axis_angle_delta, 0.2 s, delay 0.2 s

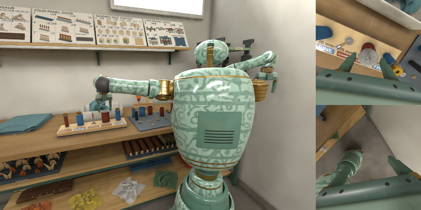R 319 -419 267, 0 0 -100, 0 -100 0, 110. L 298 677 126, 0 1 -100, 57 -82 -1, 69. Base. Camera -737 209 445, 96 7 -26, 7 -100 -1

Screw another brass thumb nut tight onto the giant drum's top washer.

right position: 0.0 0.0 0.0
left position: 0.7 -1.1 3.2; gripper: 4.2
base: 0.0 0.0 0.0
